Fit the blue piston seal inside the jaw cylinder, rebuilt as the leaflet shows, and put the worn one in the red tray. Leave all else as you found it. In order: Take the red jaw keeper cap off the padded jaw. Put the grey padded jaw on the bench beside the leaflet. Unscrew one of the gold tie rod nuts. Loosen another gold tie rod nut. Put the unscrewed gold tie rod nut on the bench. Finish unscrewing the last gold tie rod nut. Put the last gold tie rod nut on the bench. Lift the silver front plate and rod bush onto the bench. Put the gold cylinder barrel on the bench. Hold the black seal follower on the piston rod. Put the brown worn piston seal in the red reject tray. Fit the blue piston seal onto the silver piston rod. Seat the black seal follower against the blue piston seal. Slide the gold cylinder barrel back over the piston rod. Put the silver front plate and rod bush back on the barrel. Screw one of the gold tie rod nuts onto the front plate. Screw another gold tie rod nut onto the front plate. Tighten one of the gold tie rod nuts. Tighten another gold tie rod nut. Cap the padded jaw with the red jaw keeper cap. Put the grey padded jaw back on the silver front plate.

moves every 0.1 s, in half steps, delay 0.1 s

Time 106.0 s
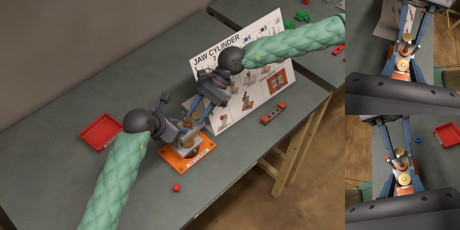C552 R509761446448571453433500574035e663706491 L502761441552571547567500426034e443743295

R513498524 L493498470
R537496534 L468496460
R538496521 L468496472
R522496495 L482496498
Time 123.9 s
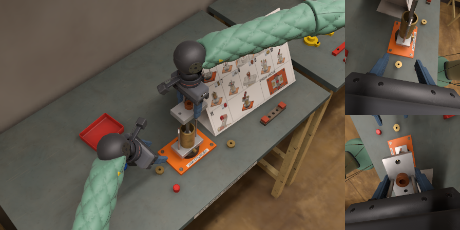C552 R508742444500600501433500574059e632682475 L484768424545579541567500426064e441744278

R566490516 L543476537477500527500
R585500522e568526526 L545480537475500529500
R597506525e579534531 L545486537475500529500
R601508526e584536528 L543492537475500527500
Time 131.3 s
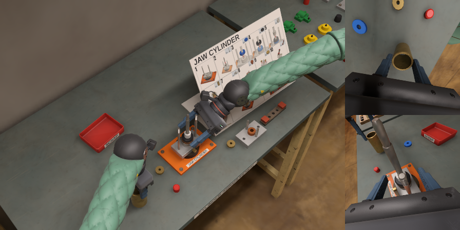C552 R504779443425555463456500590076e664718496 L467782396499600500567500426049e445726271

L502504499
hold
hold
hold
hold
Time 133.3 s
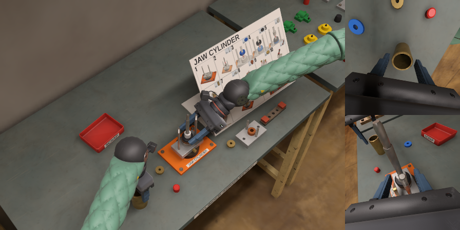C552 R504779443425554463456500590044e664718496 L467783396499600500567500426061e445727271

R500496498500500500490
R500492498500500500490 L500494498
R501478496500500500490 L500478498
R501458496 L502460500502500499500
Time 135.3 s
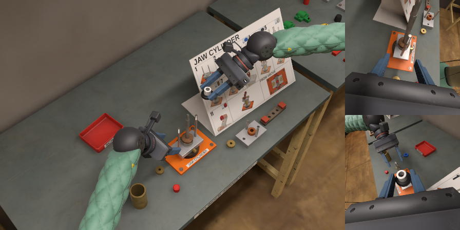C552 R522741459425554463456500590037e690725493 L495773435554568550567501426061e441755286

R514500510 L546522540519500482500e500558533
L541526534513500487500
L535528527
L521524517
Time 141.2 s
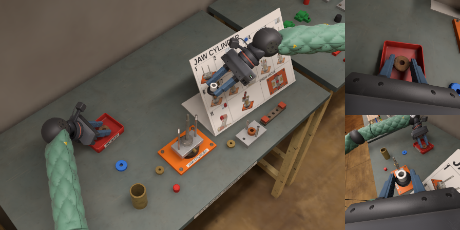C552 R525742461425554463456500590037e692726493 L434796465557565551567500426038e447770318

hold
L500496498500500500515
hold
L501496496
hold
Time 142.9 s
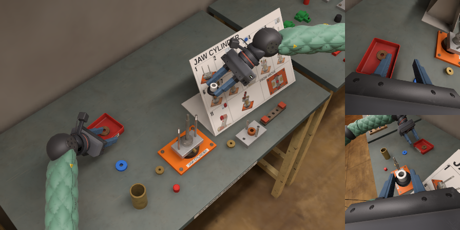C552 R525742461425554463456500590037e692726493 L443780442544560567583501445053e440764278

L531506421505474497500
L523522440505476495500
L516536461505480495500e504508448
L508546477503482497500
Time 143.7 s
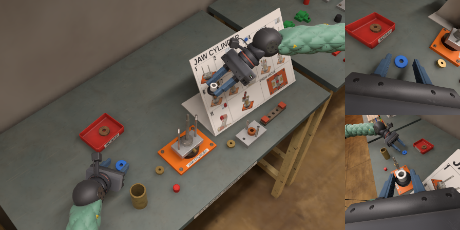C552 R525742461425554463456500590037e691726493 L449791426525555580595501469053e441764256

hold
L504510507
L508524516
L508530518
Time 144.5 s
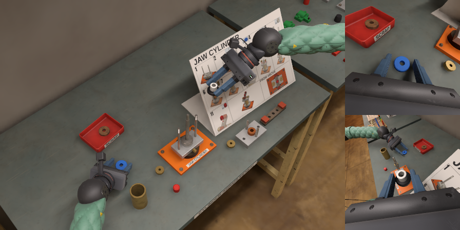C552 R525742461425554463456500590037e691726493 L450798431525555580595501469053e441767260

hold
hold
L500498498500500500460
L501498496500500500460
L501498496500500500460
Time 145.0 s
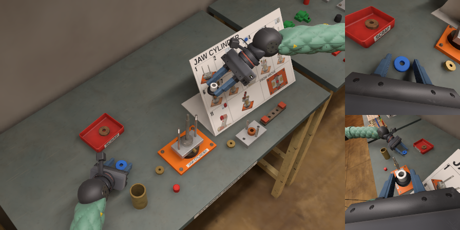C552 R525742461425554463456500590037e691726493 L450798431525555580595501469047e441767260

L500496498500500500461
hold
hold
L501486496
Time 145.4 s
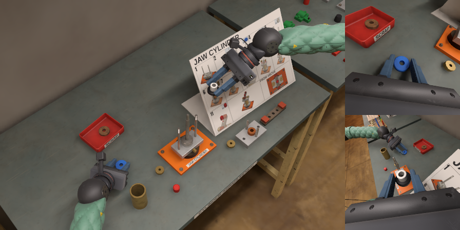C552 R525742461425554463456500590037e691726493 L450798431525555580595500469038e441767260

L501468496
L505444497
L511426498502502500500e500474510
Re489496502 L525414500502506500500e498468516
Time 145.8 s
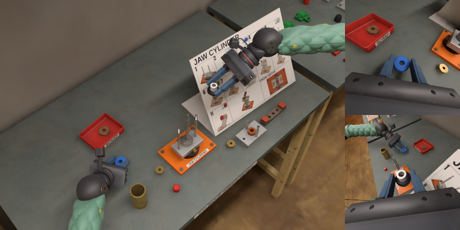C552 R525742461425554463456500590037e692726493 L451790431526555580595501469038e441765260

L543418502500510500500
L558422506500516500500
L568424506500520500500
L577424506500520500500
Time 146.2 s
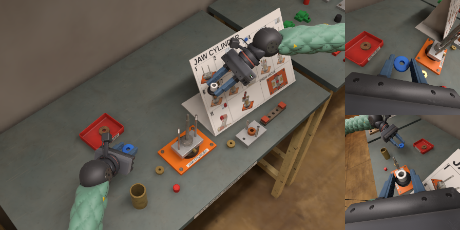C552 R525742461425554463456500590037e692726493 L461773432533555577592501461038e440757263

L575426505500520498500
L577424506500520498500e500480545
L579422506500522500500e501474549
L575424505500520500500
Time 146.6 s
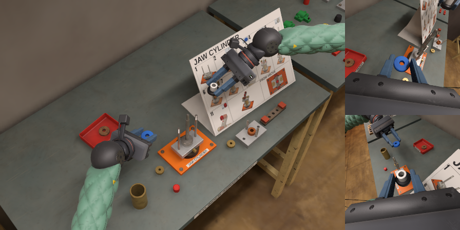C552 R525742461425554463456500590037e692726493 L477757433544555571585500448038e440752270

L575426505500520500500
L572432509500520500500
L568446516500518500500
L566460526502518499500
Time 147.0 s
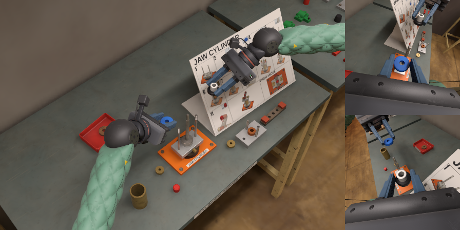C552 R525742461425554463456500590037e691726493 L495741436555555563575500434038e441745283

L562480535500516498500e507498574
L551498537500514500500
L540514530502510500500
L521526517502506500500
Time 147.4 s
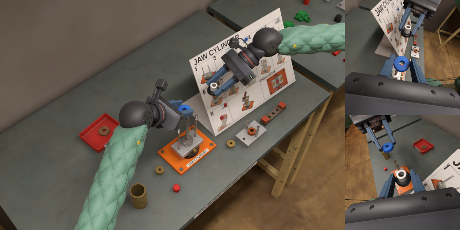C552 R525742462425554463456500590037e691725493 L506741444561555557568501427038e443745295

L511530505
L504524499
hold
hold
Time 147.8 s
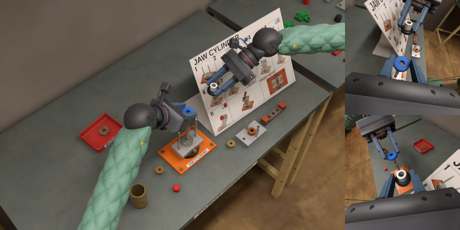C552 R525742461425554463456500590037e691725493 L507746445562555557567501426038e443748296

hold
hold
hold
L499498498
L499500498
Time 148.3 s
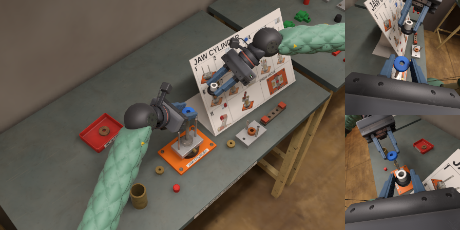C552 R525742461425554463456500590037e691725493 L508746445562555557567501426038e443748296

L499504498
L499508498
L500508498
L501508496
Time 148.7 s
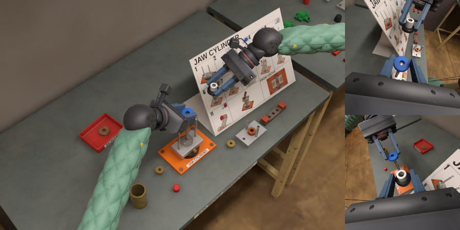C552 R525742461425554463456500590037e691725493 L507748446562555557567501426038e442749296

L501508496
L501510496
L500510498
L500510498
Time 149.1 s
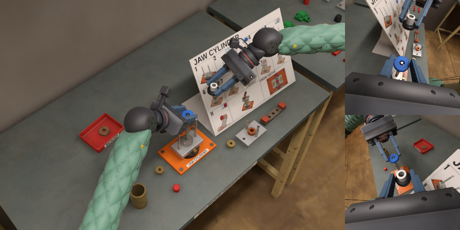C552 R525742461425554463456500590037e691725493 L507751446562555557567501426038e442750296

L501508496
L501508496
L501508496
L501508496
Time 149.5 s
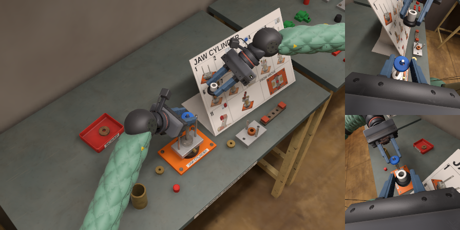C552 R525742461425554463456500590037e691725493 L507753446562555557567501426038e442752295

L500508498
L500508498
L501506496
L501502496
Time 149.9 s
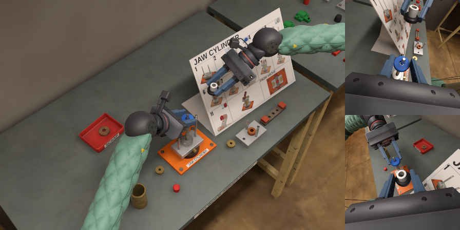C552 R525742461425554463456500590037e691725493 L507755446562555557567501426038e442753295

hold
hold
L500514498e501508506
L500534498
L499554496
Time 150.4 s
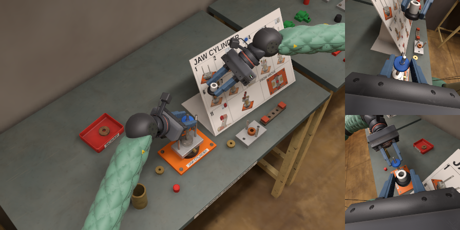C552 R525742461425554463456500590037e691726493 L507758446562555557567501426038e442753295

L499570496
L499576498
L500574498
L501558496
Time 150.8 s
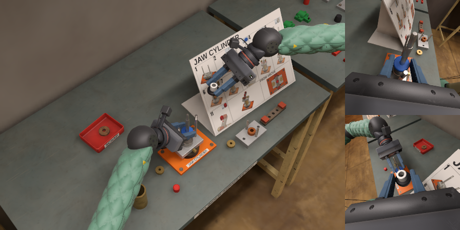C552 R525742461425554463456500590037e691726493 L507775446562555557567501426038e441763294

L501540496e501526504
Re488502505 L500518498e501512506
hold
hold
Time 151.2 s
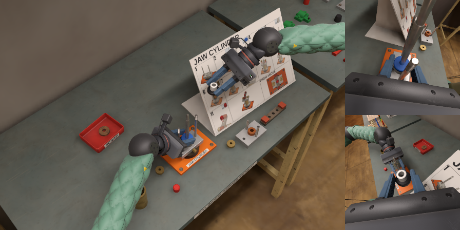C552 R525742461425554463456500590037e691726493 L507781446562554557567501426038e441766293

hold
L500498498
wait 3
L500498498500500500524
hold
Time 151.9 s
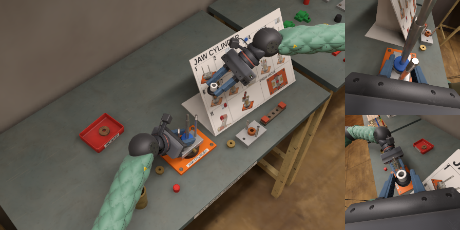C552 R525742461425554463456500590037e691726493 L507781446562555557567501426038e441765293

hold
hold
L499494496
R493496488 L494484490
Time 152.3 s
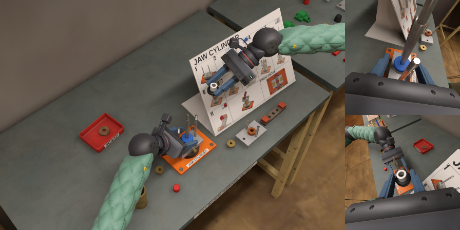C552 R525742461425554463456500590037e691726493 L507781446562555556567500426062e441765293

R480494479 L487472485
R465492465 L475464474495500505500
R455492454 L464462463489500510500
R450492449 L454466452486500517500
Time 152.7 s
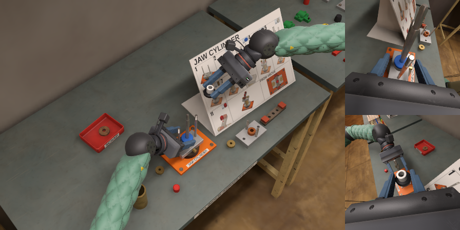C552 R520741458425554463456500590037e687722493 L504777443561556556567500426062e441763290

R447490446e430462502 L445472446480500522500
R450492451e432468502 L442474441477500525500
R460498460e442476501 L443478439475500527500
R472506471 L445480436475500527500e507438479
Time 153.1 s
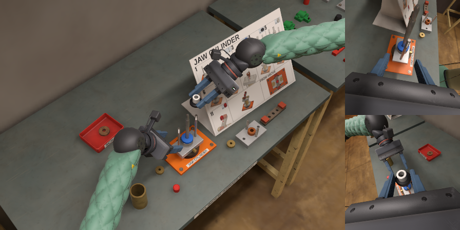C552 R508740447425555463456500590037e673712492 L491770431550574546567501426062e441747282

R480514479 L448482432475500527500e508444477
R491520487 L450488426475500527500e507454471
R496524491 L454492425475500527500e508458475
R499516496 L456492424476500525500e508464475
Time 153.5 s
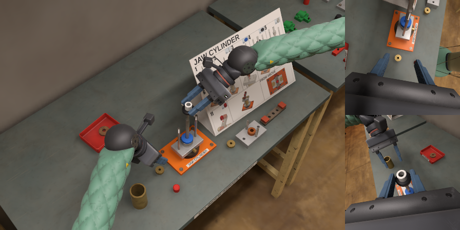C552 R504744443425554463456500590037e669711493 L480768416533589531567500426062e443735274

L456492424476500525500e508466475
L461498431477500525500
L465506440477500525500
L474522453478500524500
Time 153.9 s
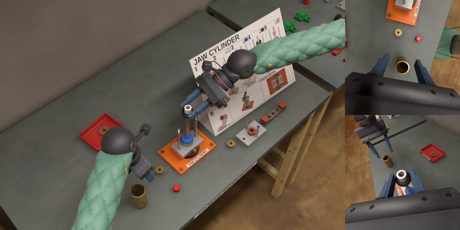C552 R504746443425554463456500590037e669711493 L471767403518597517568501426062e444730269

L483534469480500522500
L492538484484500517500
L498532491487500513500
R501496496 L501518496
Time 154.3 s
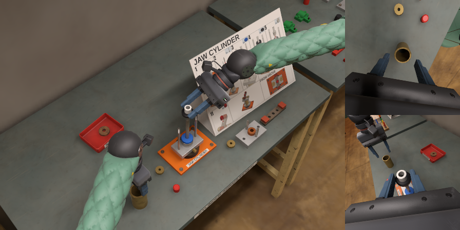C552 R504746443425554463456500590037e669711493 L467774396503600503568501426062e445727269

hold
hold
hold
hold
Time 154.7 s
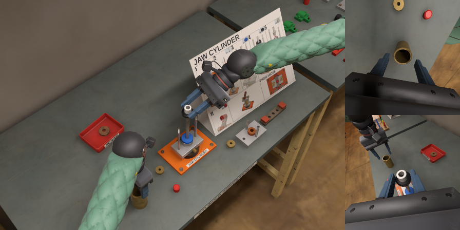C552 R504746443425554463456500590037e669711493 L467776396500600500568500426062e445727271

R500498498
R500500500
R500504498
R500506498
R501508496
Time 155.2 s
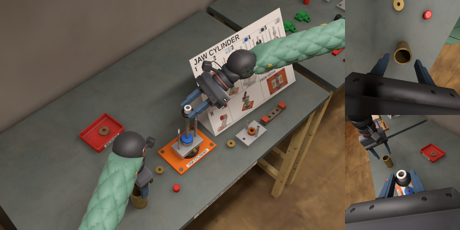C552 R504747443425554463456500590037e669711493 L467776396500600500568500426062e445727271

R501508496
R501508496
R500508498
R500510498
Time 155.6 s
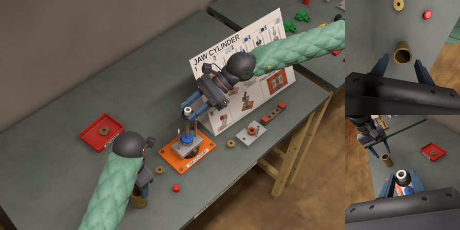C552 R504749443425554463456500590037e669711493 L467776396500600500568500426062e445727271

R501510496
R501508496
R501508496
R501508496
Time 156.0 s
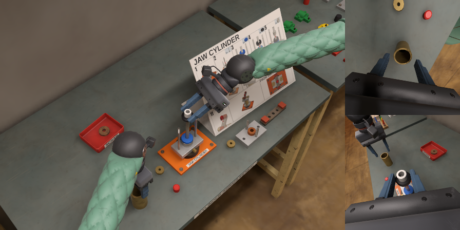C552 R504752443425554463456500590037e668712493 L467776396500600500568500426062e445727271

R501508496
R501508496
R501510496
R500510498
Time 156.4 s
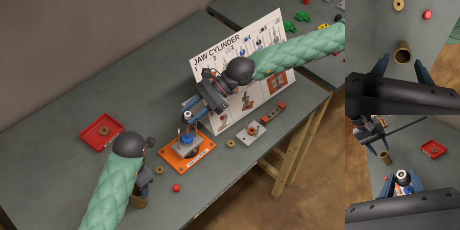C552 R504754443425554463456500590037e668713494 L467776396500600500568500426062e445727271

R500508498
R500508498
R501508496
R501504496
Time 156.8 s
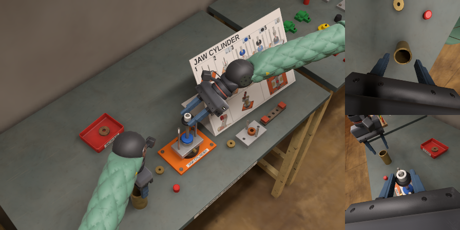C552 R504757443425554463456500590037e668713494 L467776396500600500568500426062e445727271

hold
hold
R500512498 L500512498e500504510
R500530498 L502524499
